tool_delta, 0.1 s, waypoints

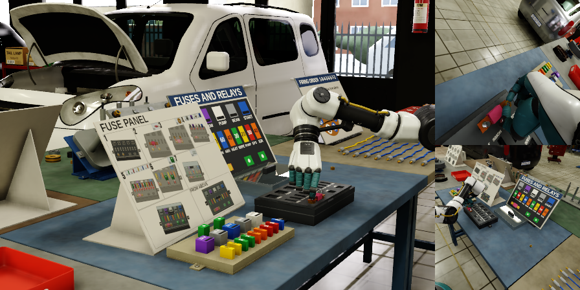R 230 400 1393, 0 100 0, -13 0 -99, 2, tips 18 34 106, 18 59 108, 7 43 72, -10 40 63, -21 40 57. Base. Camera 457, 0 19 98, 100 -1 0

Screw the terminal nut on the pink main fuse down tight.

R502498500500500596498t501511495i503487493m500500495r500500495l500501497 B500499500
